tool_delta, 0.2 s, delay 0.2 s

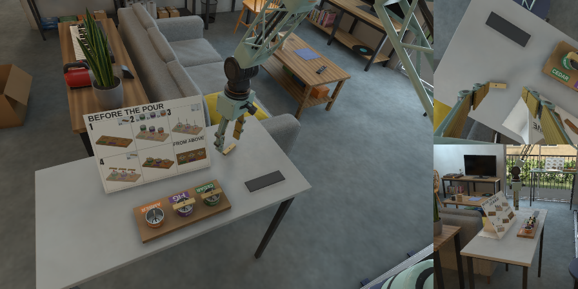R 113 775 740, -1 100 -1, -68 -2 -73, 98. Base. Camera 872, 6 73 68, 100 -8 0

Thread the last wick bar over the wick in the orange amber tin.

R487465540502500493500 B500500500
